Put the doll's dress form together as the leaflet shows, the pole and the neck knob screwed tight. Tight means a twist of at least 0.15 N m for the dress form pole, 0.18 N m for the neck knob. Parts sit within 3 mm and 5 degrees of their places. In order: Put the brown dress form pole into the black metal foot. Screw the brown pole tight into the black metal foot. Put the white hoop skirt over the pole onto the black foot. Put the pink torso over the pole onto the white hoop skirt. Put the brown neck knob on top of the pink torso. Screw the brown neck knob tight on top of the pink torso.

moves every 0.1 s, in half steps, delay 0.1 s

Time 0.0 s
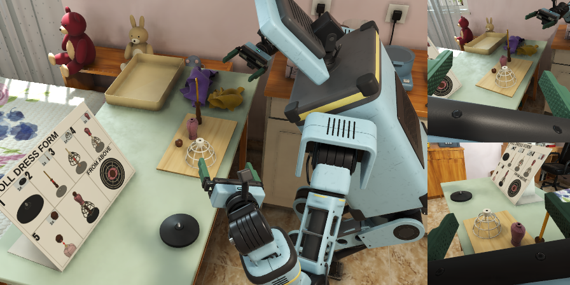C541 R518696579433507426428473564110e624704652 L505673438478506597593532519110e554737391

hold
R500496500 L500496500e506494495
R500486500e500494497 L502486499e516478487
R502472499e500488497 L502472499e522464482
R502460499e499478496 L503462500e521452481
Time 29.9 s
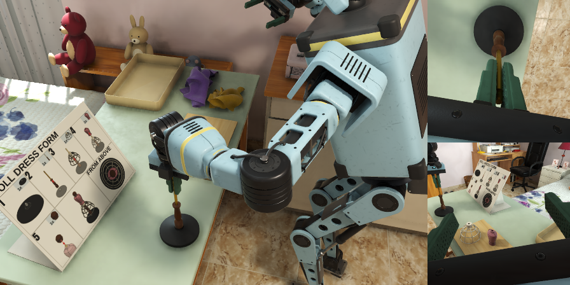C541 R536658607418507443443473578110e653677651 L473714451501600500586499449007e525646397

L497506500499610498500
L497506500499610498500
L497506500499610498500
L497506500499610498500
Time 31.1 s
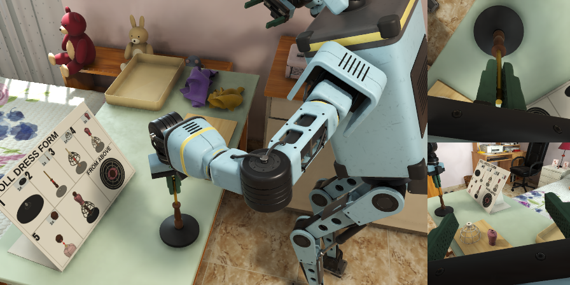C541 R536658607418507443443473578110e653677651 L473714451501600501401501488007e525646397

L498506501500608500500
L498506501497610500500
L498506501497610500500
L498506501500610500500
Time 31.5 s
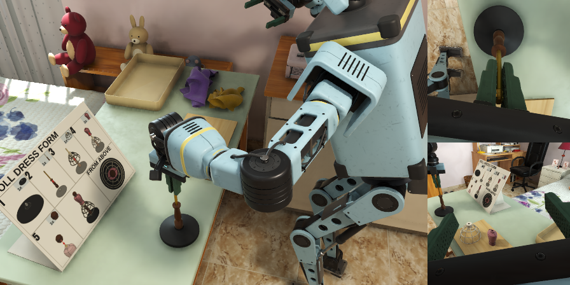C541 R536658607418507443443473578110e653677651 L473714451501600500424501565007e525646397

L498506501500610500500
L498506501500610500500
L498506501500610500500
L498506501500610500500
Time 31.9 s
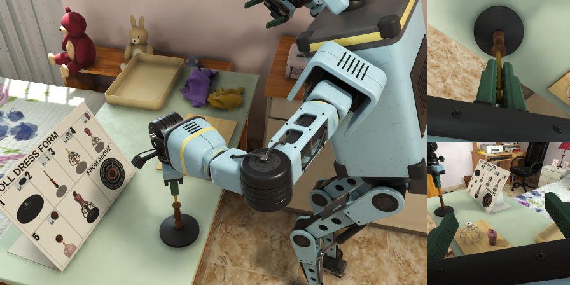C541 R536658607418507443443473578110e653677651 L473714451501600500496500600007e525646397

L498506501500604500515
L498506501500566500500
hold
hold
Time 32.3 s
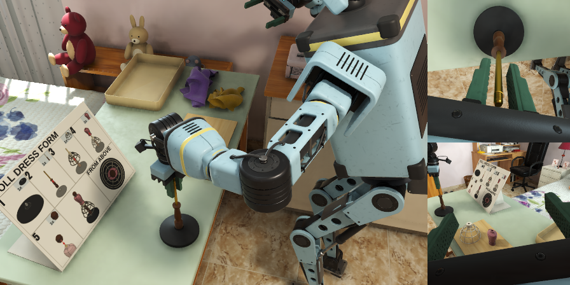C541 R535658607418507443443473578110e653677651 L472715451501600500560499580022e525646397

hold
hold
hold
L500500500500454500500
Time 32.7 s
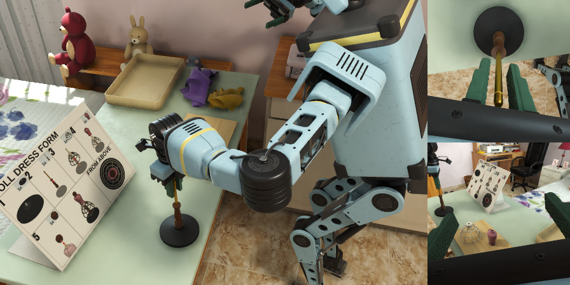C541 R536658607418507443443473578110e653677651 L472715451501600500561499579022e525646397

L500500500500408500500
L500500500498392501500
L500500500498394501500
L500500500500394500500
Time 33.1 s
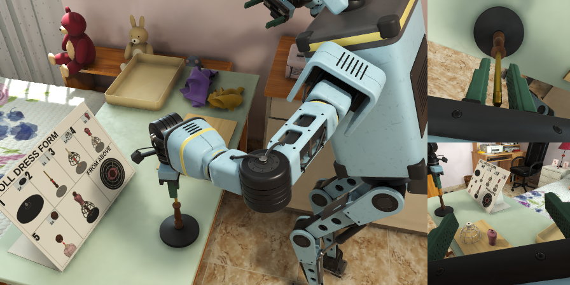C541 R536658607418507443443473578110e653677651 L473715451501600500500500600022e525646397

L502498499500392500500
L502498499500390500500
L500500500500392500500
L500500500498392501500
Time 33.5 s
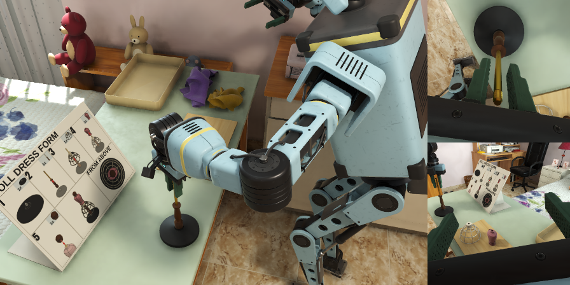C541 R536658607418507443443473578110e653677651 L473715451501600500427501568022e525646397

L500500500498392501500
L500500500500392500500
L500500500500390500500
L500500500500392500500
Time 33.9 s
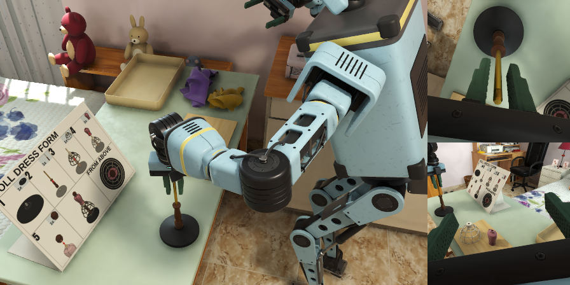C541 R536658607418507443443473578110e653677651 L473715451501600500400501492022e525646397

L500500500498392501500
L500500500498392501500
L500500500500392500500
L500500500500392500500
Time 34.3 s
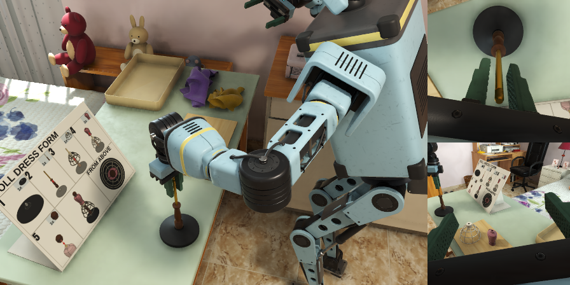C541 R536658607418507443443473578110e653677651 L473715451501600500438500421022e525646397

L500500500500392500500
L500500500500392503500
L500498500500392503500
L500498500500394500500
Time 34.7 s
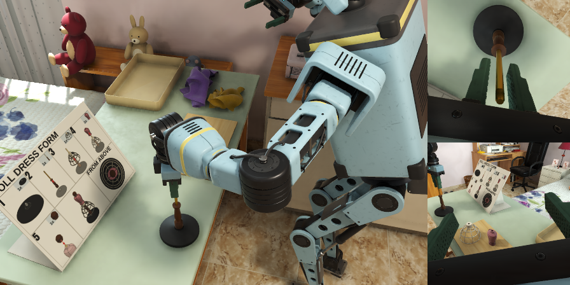C541 R535658607418507443443473578110e653677651 L473715451501600500516499401022e525646397

L500498500500392500500
L500500500500390500500
L500500500500390500500
L500500500500392503500
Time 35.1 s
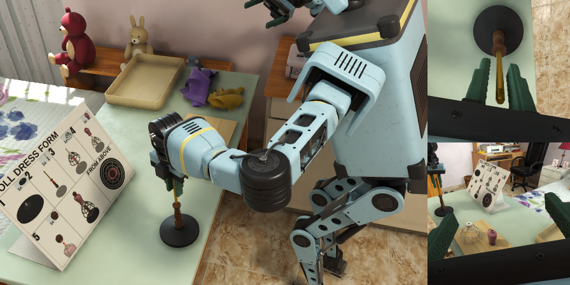C541 R536658607418507443443473578110e653677651 L473714451501600500584499445022e525646397

L500500500498392501500
L500500500500392500500
L500500500500400500500
L500500500498438501500
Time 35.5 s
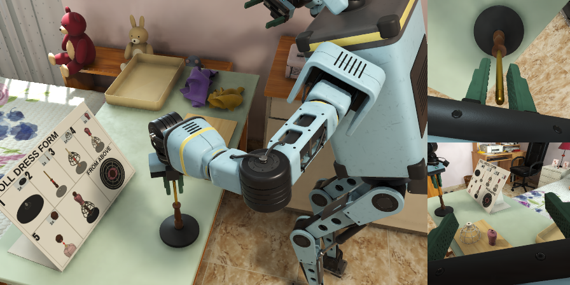C541 R536658607418507443443473578110e653677651 L473714451501600500597499524022e525646397

L500500500500478500500
hold
L502500499500500500478
hold
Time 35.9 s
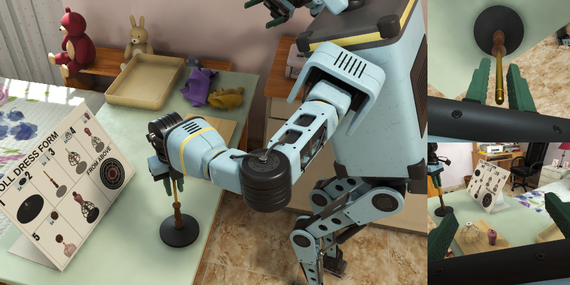C541 R536658607418507443443473578110e653677651 L473714451501600500591499542020e525646397

L500500500
hold
L500500500500508500500
L500502500500546500500
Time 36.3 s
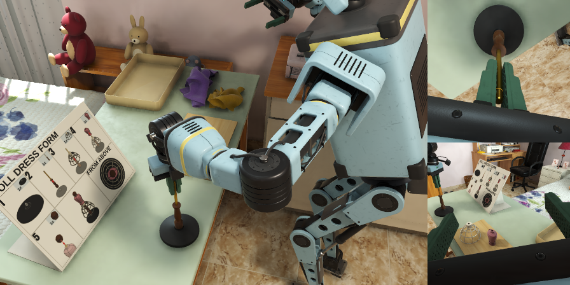C541 R536658607418507443443473578110e653677651 L473714451501600500591499541007e525646397

L500504500500588500500
L500504500500606500500
L499506498502608499500
L497506500500608497500
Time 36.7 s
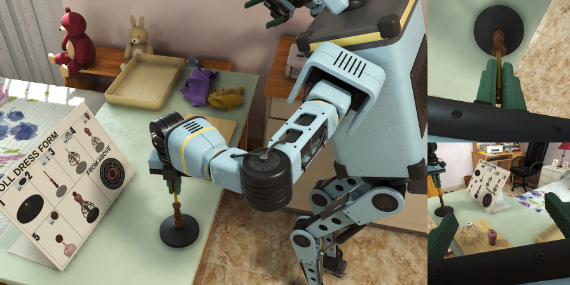C541 R536658607418507443443473578110e653677651 L473714451501600500597499477007e525645397

L498506501500608497500
L500506500500610497500
L500506500500610497500
L499506498500608497500
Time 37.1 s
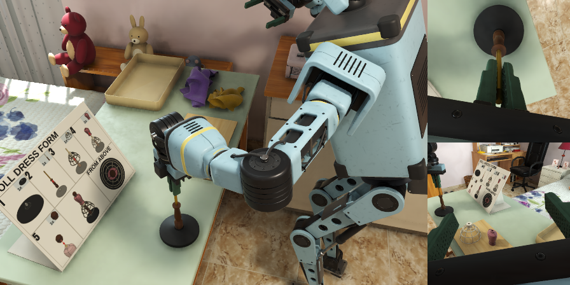C541 R536658607418507443443473578110e653677651 L473714451500600500549500413007e525645397

L499506498500608497500
L500506500499608498500
L500506500499610498500
L499506498499610498500
